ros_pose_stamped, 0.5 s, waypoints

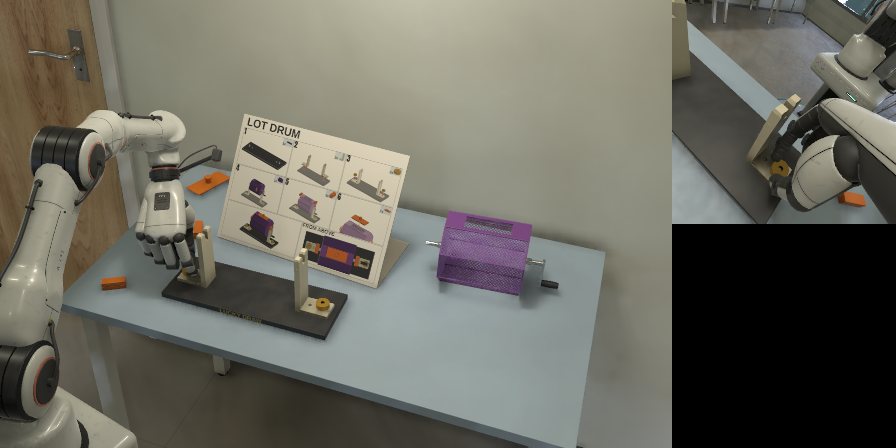R 592 155 46, 10 -12 -99, -86 -51 -3, 4, tips 21 47 175, 35 83 177, 9 61 100, -14 57 89, -30 56 80. Base. Camera -356 -853 1116, 68 45 -58, 56 -83 1
pose: {position: {x: 0.5920, y: 0.1552, z: 0.0462}, orientation: {x: 0.866, y: -0.494, z: 0.071, w: 0.026}}
gripper: {position: 0.0041}
thumb: {thumb_x: 0.0211, thumb_y: 0.0469, thumb_z: 0.1755}
index: {index_x: 0.0347, index_y: 0.0835, index_z: 0.1765}
middle: {middle_x: 0.0088, middle_y: 0.0613, middle_z: 0.1003}
ring: {ring_x: -0.0142, ring_y: 0.0569, ring_z: 0.0894}
little: {little_x: -0.0300, little_y: 0.0563, little_z: 0.0804}
base: {forward: 0.0000, left: 0.0000, turn_left: 0.000}

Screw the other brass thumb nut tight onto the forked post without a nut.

pose: {position: {x: 0.5895, y: 0.1553, z: 0.0472}, orientation: {x: 0.866, y: -0.494, z: 0.067, w: 0.026}}
gripper: {position: 0.0000}
thumb: {thumb_x: 0.0207, thumb_y: 0.0478, thumb_z: 0.1754}
index: {index_x: 0.0339, index_y: 0.0811, index_z: 0.1762}
middle: {middle_x: 0.0089, middle_y: 0.0613, middle_z: 0.0997}
ring: {ring_x: -0.0139, ring_y: 0.0575, ring_z: 0.0889}
little: {little_x: -0.0298, little_y: 0.0571, little_z: 0.0789}
base: {forward: 0.0000, left: -0.0002, turn_left: 0.000}
